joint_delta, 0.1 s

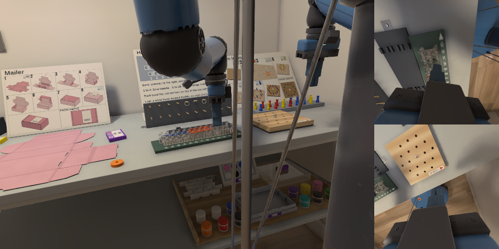R joints -5 -2 119 -1 -109 5, 435 -187 163, 14 0 -99, 0 -100 0, 2. L joints -17 2 95 0 -97 -76, 433 105 57, 0 0 -100, -100 5 0, 0. Torso joints 755. Base. Camera -223 172 250, 96 5 -28, 2 -100 -8

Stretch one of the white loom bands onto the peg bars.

R500500500500500500504 L523495504536503426500 B500500500
